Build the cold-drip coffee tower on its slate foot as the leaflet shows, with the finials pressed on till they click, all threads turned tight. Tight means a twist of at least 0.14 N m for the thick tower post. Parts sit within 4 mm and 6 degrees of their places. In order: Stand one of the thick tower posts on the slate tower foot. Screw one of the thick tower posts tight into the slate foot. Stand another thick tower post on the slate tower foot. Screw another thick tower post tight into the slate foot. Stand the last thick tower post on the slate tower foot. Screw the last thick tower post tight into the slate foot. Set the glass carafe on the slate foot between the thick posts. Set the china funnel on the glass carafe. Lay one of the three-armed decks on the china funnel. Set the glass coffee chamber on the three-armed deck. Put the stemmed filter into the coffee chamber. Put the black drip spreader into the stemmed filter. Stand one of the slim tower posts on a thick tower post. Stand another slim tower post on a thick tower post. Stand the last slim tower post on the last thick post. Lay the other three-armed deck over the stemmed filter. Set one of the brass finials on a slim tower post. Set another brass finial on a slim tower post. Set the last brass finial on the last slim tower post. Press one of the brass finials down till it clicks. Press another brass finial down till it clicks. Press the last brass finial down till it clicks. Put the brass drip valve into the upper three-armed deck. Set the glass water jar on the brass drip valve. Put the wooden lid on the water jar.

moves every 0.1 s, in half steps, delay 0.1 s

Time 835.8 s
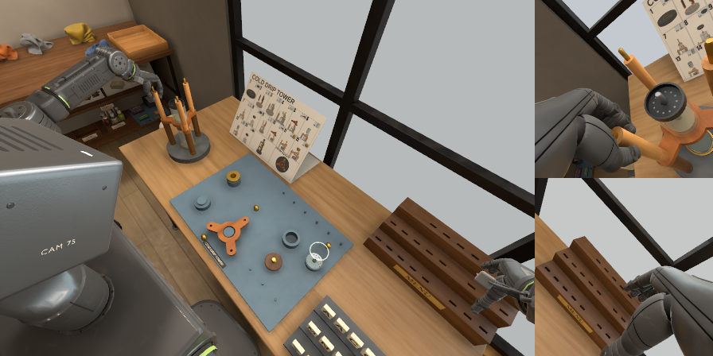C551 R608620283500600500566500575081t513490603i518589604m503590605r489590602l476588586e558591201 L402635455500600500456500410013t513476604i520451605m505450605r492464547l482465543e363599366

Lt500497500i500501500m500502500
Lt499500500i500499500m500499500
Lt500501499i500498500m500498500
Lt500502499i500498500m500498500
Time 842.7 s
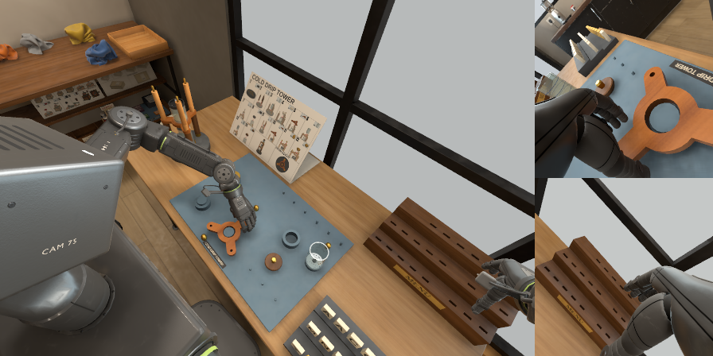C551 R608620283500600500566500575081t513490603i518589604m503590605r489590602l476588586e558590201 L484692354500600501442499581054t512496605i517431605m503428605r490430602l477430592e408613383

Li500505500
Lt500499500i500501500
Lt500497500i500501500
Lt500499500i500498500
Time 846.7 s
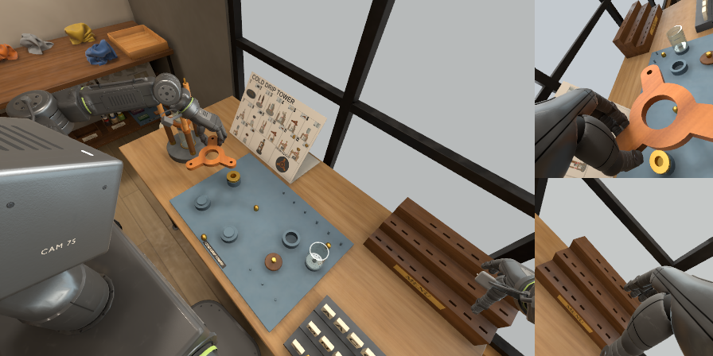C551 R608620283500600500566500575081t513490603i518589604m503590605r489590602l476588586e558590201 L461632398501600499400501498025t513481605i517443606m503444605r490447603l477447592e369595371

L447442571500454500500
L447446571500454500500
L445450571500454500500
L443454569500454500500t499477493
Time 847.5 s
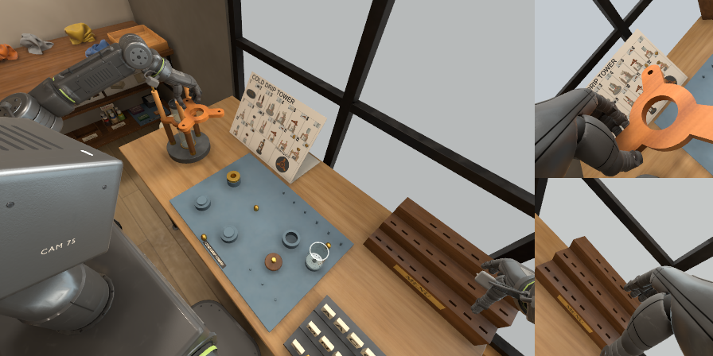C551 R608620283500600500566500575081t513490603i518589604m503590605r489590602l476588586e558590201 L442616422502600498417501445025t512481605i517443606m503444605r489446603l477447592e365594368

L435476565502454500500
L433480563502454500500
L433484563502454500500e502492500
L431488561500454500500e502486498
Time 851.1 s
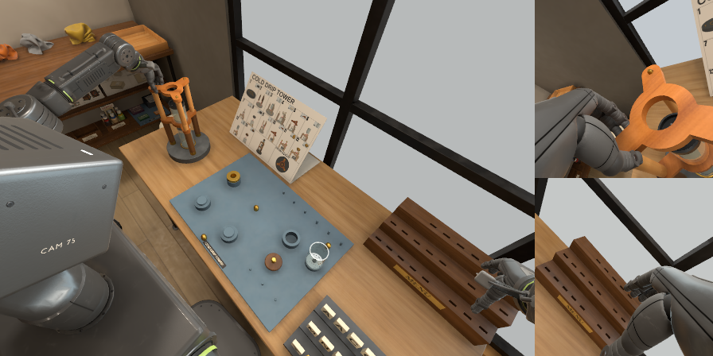C551 R608620284500600500566500575081t513490603i518589604m503590605r489590602l476588586e558590201 L407627456506600500488501401025t512481605i517443606m503444605r489446603l477447592e365596368

L498506496
L500498498
hold
hold
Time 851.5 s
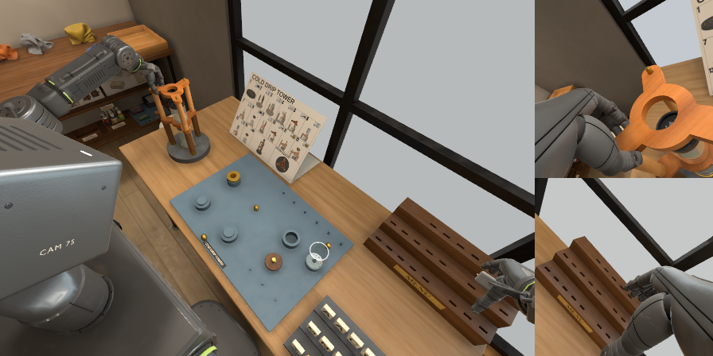C551 R608620283500600500566500575081t513490603i518589604m503590605r489590602l476588586e558590201 L407627456506600500488501401025t512481605i517443606m503444605r489446603l477447592e365596368

L498498498
hold
hold
Lt500482495i500511497m501504499
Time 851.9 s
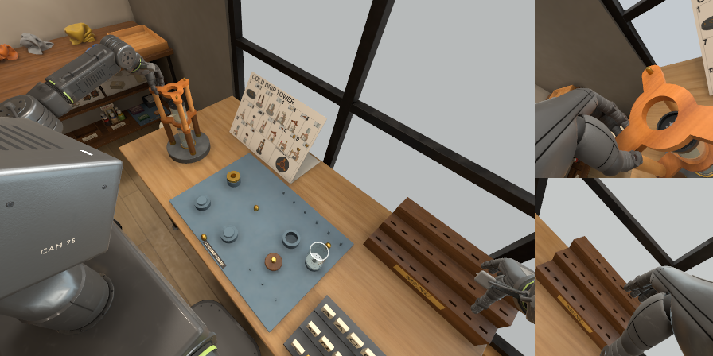C551 R608620284500600500566500575081t513490603i518589604m503590605r489590602l476588586e558590201 L407627456506600500488501401025t512481605i517443606m503444605r489446603l477447592e365596368

L500498498500502500500t500493499i500504499m500502500r500502500
Lt500501500i500499500m500499500r500499500
L500494498t500501500l500498500
L500476496t500501500i500498500m500498500r500498500l500497500
L504454492t500502500i500498500m500497500r500497500l500496500
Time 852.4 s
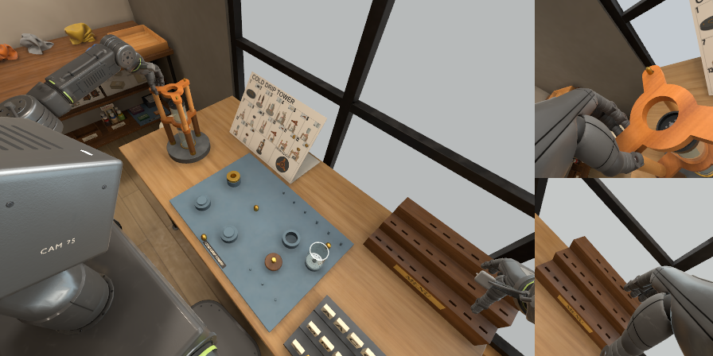C551 R608620284500600500566500575081t513490603i518589604m503590605r489590602l476588586e558590201 L407626456506600500487501401029t512484605i518441606m503443605r489445603l477446592e365596368

L522440478500506500500t500504500i500495500m500495500r500494500l500494500
L543442457500510500500t500506500i500492500m500492500r500488499l500489500
L567458437500516502500t500504500r500491499l500489500
L581478421500520502500r500494499l500492500
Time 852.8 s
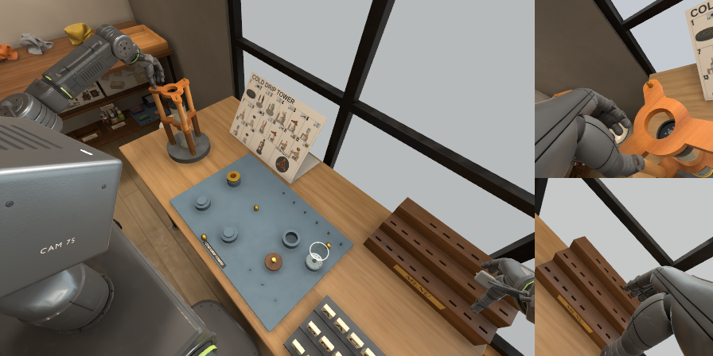C551 R608619284500600500566500575081t513490603i518589604m503590605r489590602l476588586e558590201 L412618452506600500483501401040t512488605i518435606m503436605r489436603l477437592e365594368

L591498413500522502500t501500500i500499500
L593512409498524502500
L593524411498524500500
L593532411498524500500t500499500
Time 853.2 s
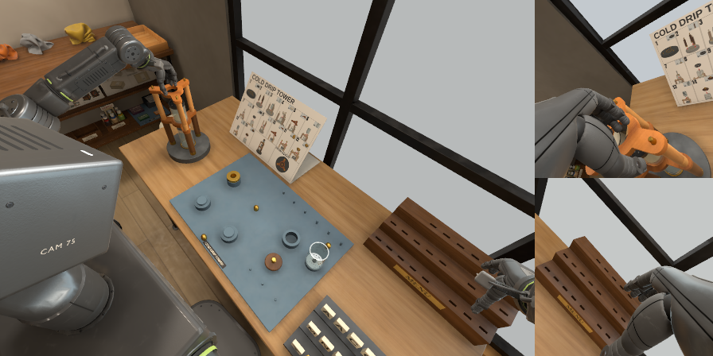C551 R608620283500600500566500575081t513490603i518589604m503590605r489590602l476588586e558590201 L427617437504600500471501404043t513489605i518433606m503434605r489433602l477432592e364595367

L591540413498522500500
L589546413498522500500
L587554415498522500500e518494512
L585560417498522500500e524490516
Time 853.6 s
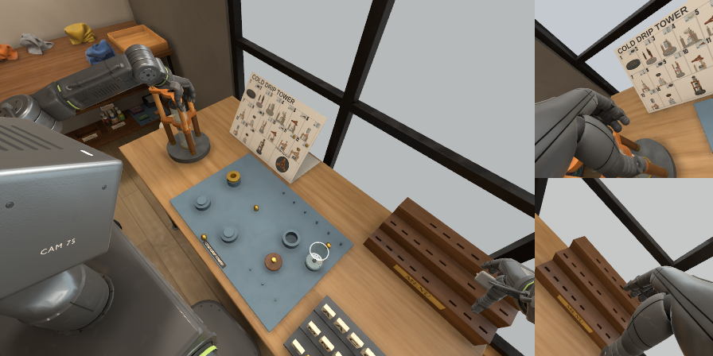C551 R608620283500600500566500575081t513490603i518589604m503590605r489590602l476588586e558590201 L443624423503600500458501409042t513488605i518433606m503434605r489433602l477432592e366595368

L583566419498520500500
L579572423498520500500
L577576425500520502500
L575580427500520500500
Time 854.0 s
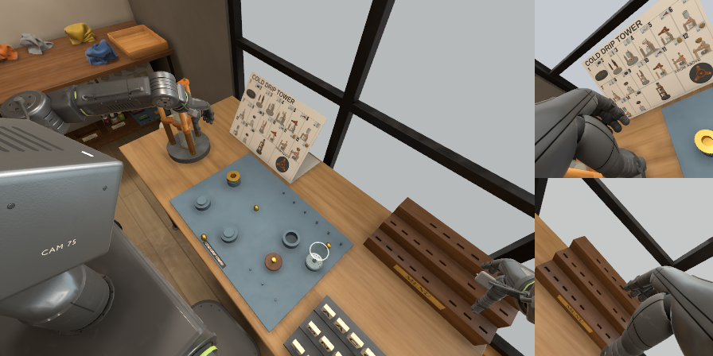C551 R608620283500600500566500575081t513490603i518589604m503590605r489590602l476588586e558590201 L458636409502600499448500415042t513488605i518433606m503434605r489433602l477432592e371594372

L571586427500520500500
L569588429498520500500
L567590431500520500500
L567592433500518500500e578510531
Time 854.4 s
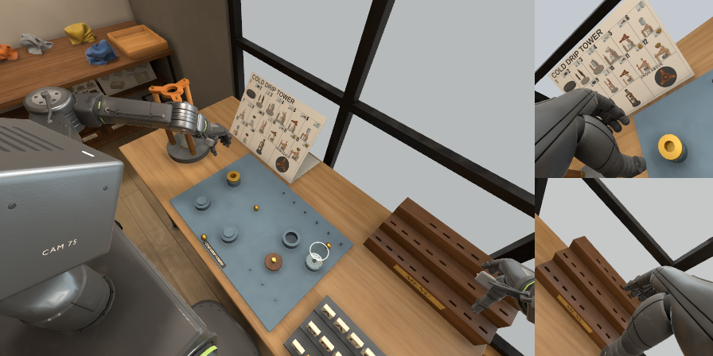C551 R608620283500600500566500575081t513490603i518589604m503590605r489590602l476588586e558590201 L471650397501600499438500422042t513488605i518433606m503434605r489433602l477432592e382595378

L565594435500518500500e584520529
L565594437500518500500e586526527
L563594437500518500500e590536523
L563594435500518500500
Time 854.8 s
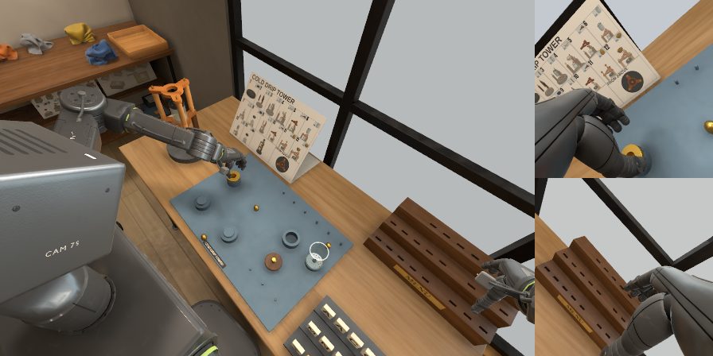C551 R608619283500600500566500575081t513490603i518589604m503590605r489590602l476588586e558590201 L484669385500600499429499430042t513488605i518433606m503434605r489433602l477432592e396599382

L559594439500518500500
L557592443500516500500
L545578453500512498500
L532562466500510498500
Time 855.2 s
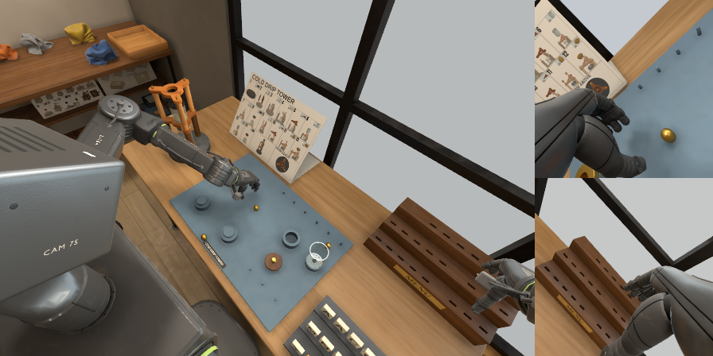C551 R608620283500600500566500575081t513490603i518589604m503590605r489590602l476588586e558591201 L494685375499600499422499437042t513488605i518433606m503434605r489433602l477432592e411608384

L516536482
hold
L500504498
hold
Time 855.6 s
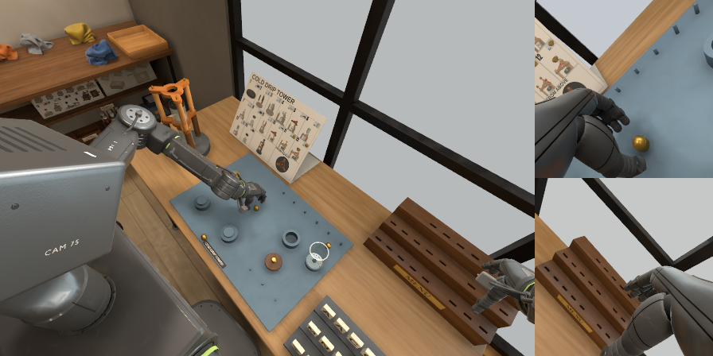C551 R608620283500600500566500575081t513490603i518589604m503590605r489590602l476588586e558591201 L497690373499600499421499439042t513488605i518433606m503434605r489433602l477432592e414612383

hold
hold
Lt500503500i500497500m501498500r500501500
Lt500509501i501489501m501492501r500511497l500503500
Lt500517500i502482500m501484501r501526483l504524493
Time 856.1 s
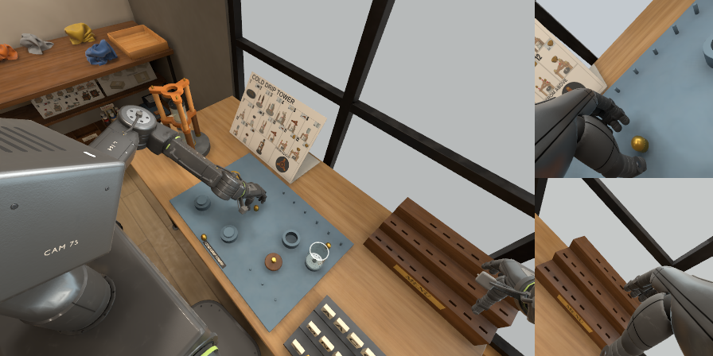C551 R608620283500600500566500575081t513490603i518589604m503590605r489590602l476588586e558591201 L497690373500600499421499439048t513491605i518429606m504431605r489436601l477432592e414612383

Lt500519498i502483498m502481500r502532463l505534477
Lt500514497i501489497m502484499r502521459l504529463
Lm501491499r501508475l502513468
Ll500502481
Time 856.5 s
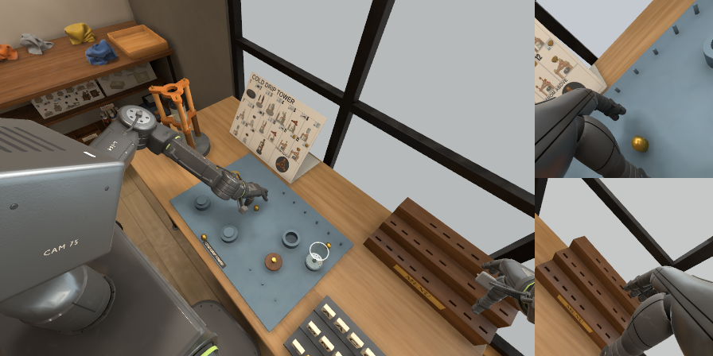C551 R608620283500600500566500575081t513490603i518589604m503590605r489590602l476588586e558591201 L497690373500600499421499439081t513509603i519415606m505411605r491467560l482468558e414612383

Lt500501500r500500498l501500495
Ll501500498
Lr500500498l501500498
Lt500493502i501500500m500502500r500499497l500499498
L498508504502500500500t500487502i501506500m500508500
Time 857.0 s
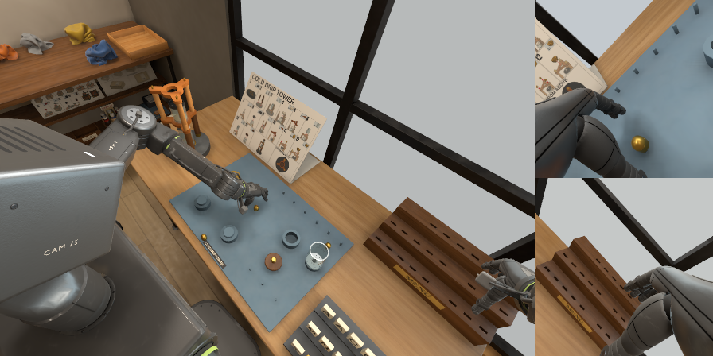C551 R608620283500600500566500575081t513490603i518589604m503590605r489590602l476588586e558591201 L497690373500600499421499439081t513507604i520416606m505411605r491466556l482467551e414612383

L502516508t500484501i500510500m500512500e512506498
L502526508502498500500i500508499m500512500e514510498
L500528504t500491499i500508499m500512500e514516496
L498532500t500490500i500510500m500512500e510520496
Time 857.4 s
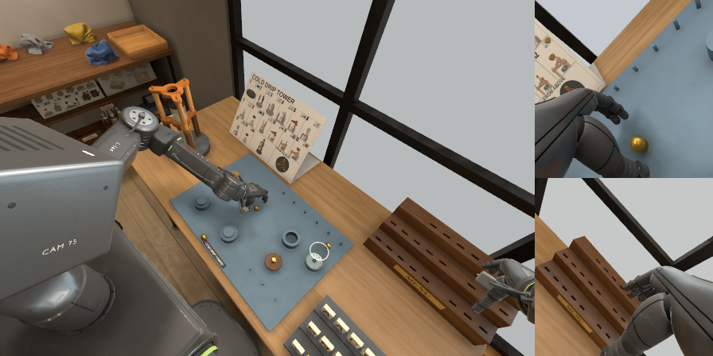C551 R608620283500600500566500575081t513490603i518589604m503590605r489590602l476588586e558590201 L497694374499600500421500439055t513493605i520426605m505425605r491466555l482467550e416613383

L498530500i500512500m500512500e508518496
L498520500i500505500m500505500
Lt500496500i500505500m500505500
L498502498t500498500i500502500m500502500
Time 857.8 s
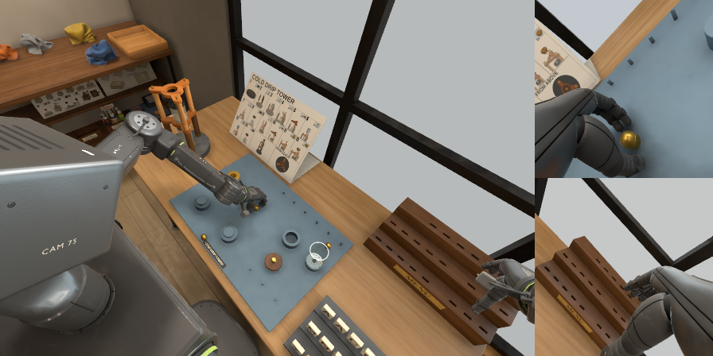C551 R608620283500600500566500575081t513490603i518589604m503590605r489590602l476588586e558590201 L497698374499600500421500438036t513485605i520436605m505436605r491466555l482467550e417616382

Lt501488498i499508499m500507499r500500499l500500498
Lt500498500i500502500m500501500r500501500l500500499
Li500502500m500502500
Lt499498500i501504500m500504500r500500501l500500501
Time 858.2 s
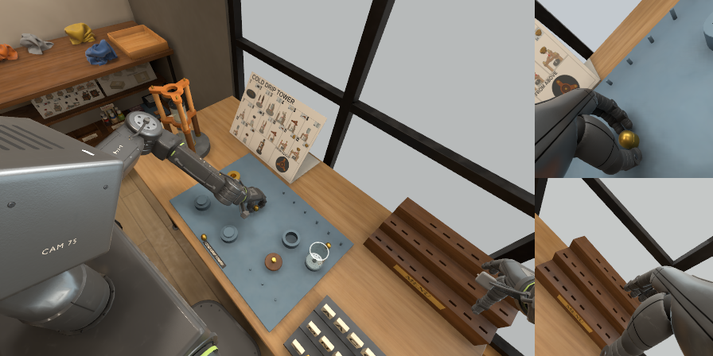C551 R608620283500600500566500575081t513490603i518589604m503590605r489590602l476588586e558590201 L497698374499600500421500438028t513480604i520440605m505439605r491467555l482467549e417616382

Lt500496500
Li500505500m500505500
Lt500496500i500504500m500504500
Lt500497500i500504500m500504500
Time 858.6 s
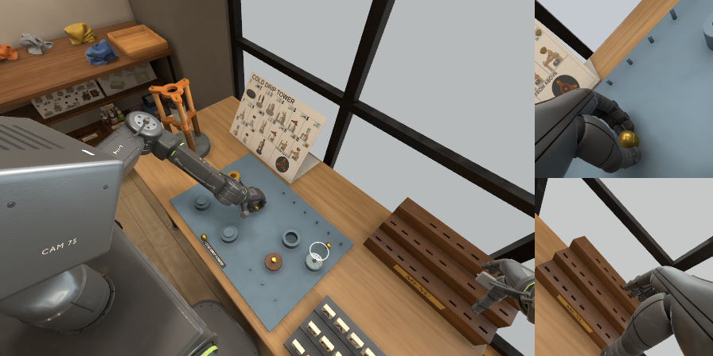C551 R608620283500600500566500575081t513490603i518589604m503590605r489590602l476588586e558590201 L497698374499600500421500438018t513476604i520446605m505445605r491466556l482467550e417616382

Lt500497500i500505500m500505500
Lt500496500i500505500m500505500
Lt500501500i500505500m500499500
Lt500495499i499501499m500501499r500500499
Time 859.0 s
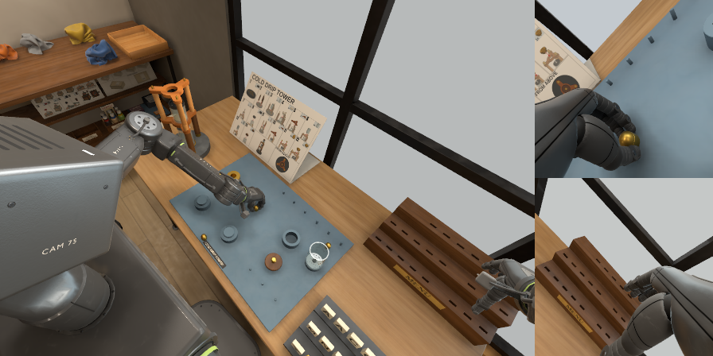C551 R608620283500600500566500575081t513490603i518589604m503590605r489590602l476588586e558590201 L497698374500600500421500438015t513476605i521450606m505447606r491466556l482467550e417616382

Lt501489497i499503499m500504498r500500498l501500498
Li499502498r500500497
Lt501492498i499503499m500504499
Lt501492497i499504498m500505498r500500498l501500498
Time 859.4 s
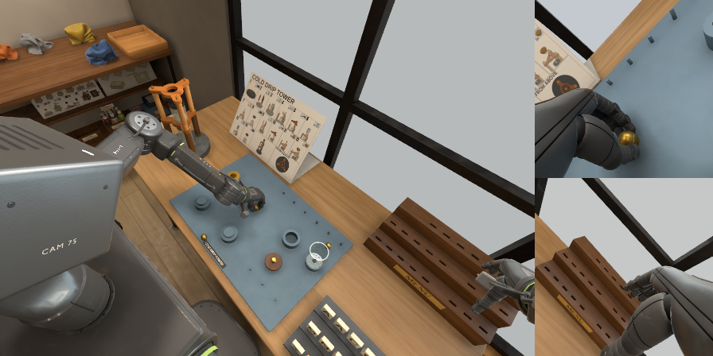C551 R608620283500600500566500575081t513490603i518589604m503590605r489590602l476588586e558590201 L497698374499600500421500438013t513473604i520449605m505447605r492466553l482467548e417616382

L498496500r500500498
L496478502t501491497r500500498l500500498
L492454506500498500500r500500498l500500498
L482424522500492500500r500500498
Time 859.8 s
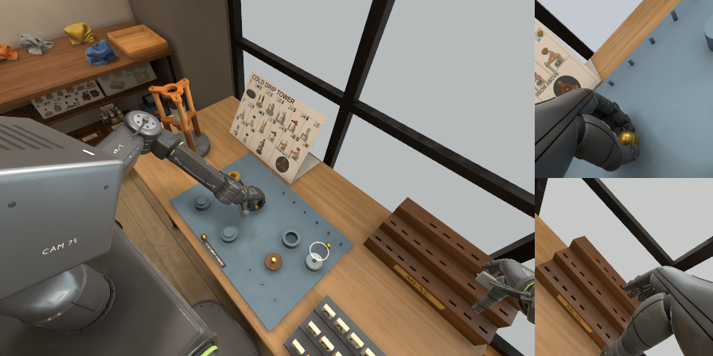C551 R608620283500600500566500575081t513490603i518589604m503590605r489590602l476588586e558590201 L497695374500600500421500438013t513474604i520449605m505447605r492467551l482467546e416614383

L469406540500486500500r500500498l500500498e454442509
L455398559500482500500t501489497i499505499m500505498r500500498e440438505
L445402571500478500500t501488496m499506497r500499498l500499498e428440501
Re502500504 L439408581500476500500i499506498e426448495
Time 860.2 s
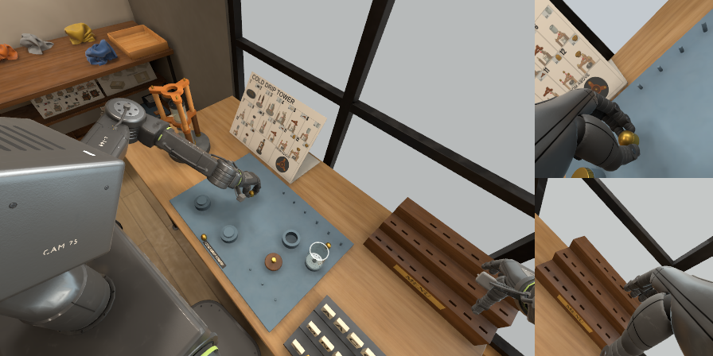C551 R608620283500600500566500575081t513490603i518589604m503590605r489590602l476588586e558590201 L491678383500600500428500431012t513473604i520449605m505448605r492467549l482467544e406604384

Re502504504 L435416587500474500500e426456491
L433420589500474500500m500506498r500499499l500499499
L431422591500474500500
L431424591500474502500
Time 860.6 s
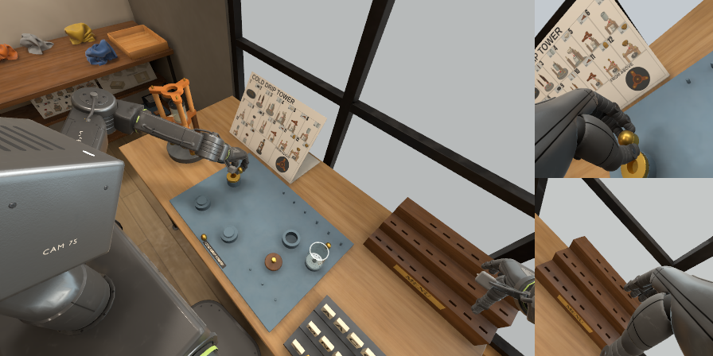C551 R608620283500600500566500575081t513490603i518589604m503590605r489590602l476588586e558591201 L480664398500600500439500421012t513473604i520449605m505448605r492465547l482465543e392598381

L431426593500474502500
L431426591500474500500t500489497r499499499
L431426593500474500500e464478485
L431426593502474500500
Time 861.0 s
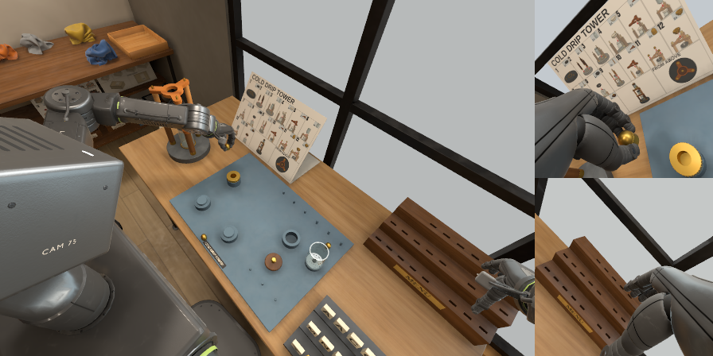C551 R608620283500600500566500575081t513490603i518589604m503590605r489590602l476588586e558591201 L468651415500600500452500412012t513473604i520449605m505448605r491464547l482465543e383595378

L431426591502474502500
L431426591502474502500
L431426591500474500500
L431426591500474500500
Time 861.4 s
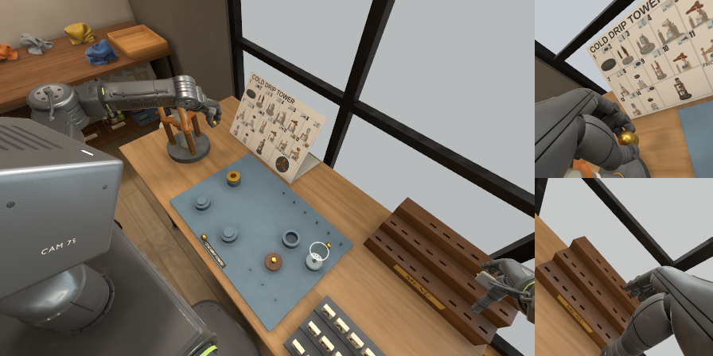C551 R608620283500600500566500575081t513490603i518589604m503590605r489590602l476588586e558591201 L455637433500600499468500405012t512473604i520450605m505448605r491464547l482465543e379592376

L431426591502474500500
L431426591502474502500
L431426591502474502500e524474506
L431428593502474502500e536468509
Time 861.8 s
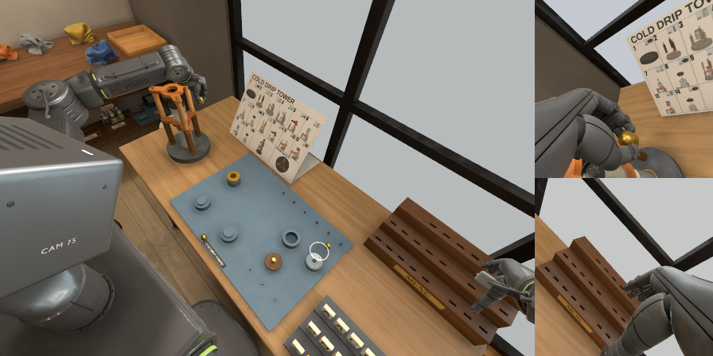C551 R608620283500600500566500575081t513490603i518589604m503590605r489590602l476588586e558591201 L444626447500600499481499402012t512473604i520450605m505448605r491464547l482465543e381589377

L429432593502472500500
L431444593502472500500
L433460589502474502500
L449488569504480502500
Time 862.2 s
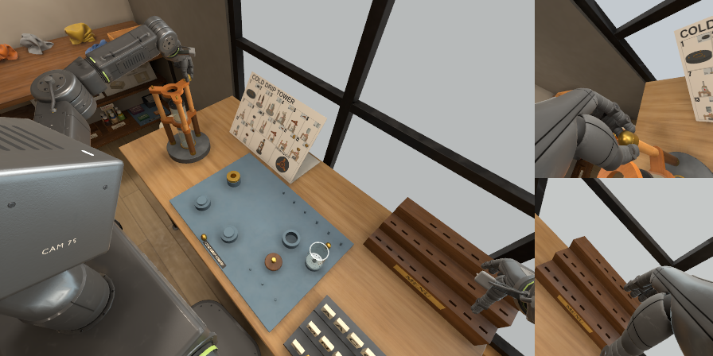C551 R608620283500600500566500575081t513490603i518589604m503590605r489590602l476588586e558591201 L432616464500600499497499400012t512473604i520450605m505448605r491464547l482465543e389585379

L465512545504488502500
L482518522504494502500
hold
hold
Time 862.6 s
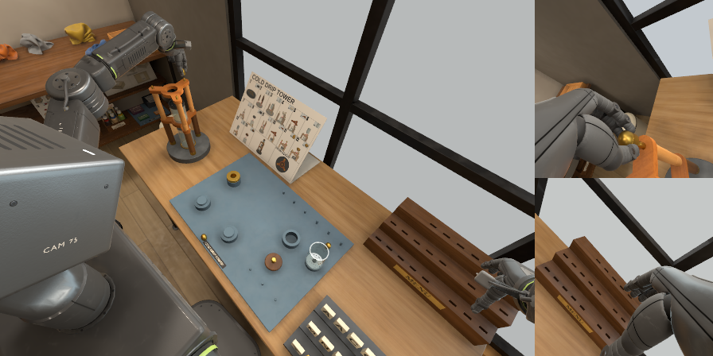C551 R608620284500600500566500575081t513490603i518589604m503590605r489590602l476588586e558591201 L428618470500600500503500400012t512473604i520450605m505448605r491464547l482465543e393586380

hold
hold
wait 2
L500498496
hold
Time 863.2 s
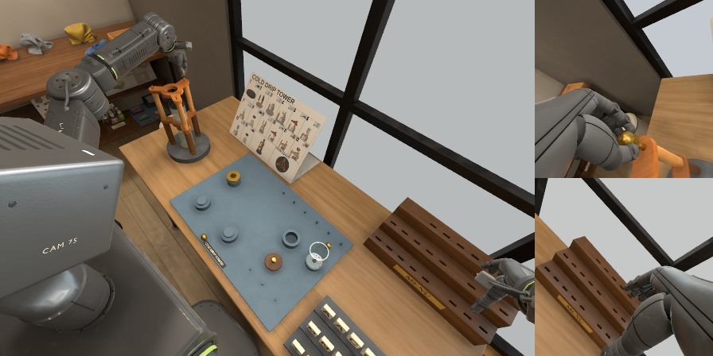C551 R608620284500600500566500575081t513490603i518589604m503590605r489590602l476588586e558591201 L428618470499600500503500400012t512473604i520450605m505448605r491464547l482465543e393586380

hold
hold
L498500498
L498504498
L498508496
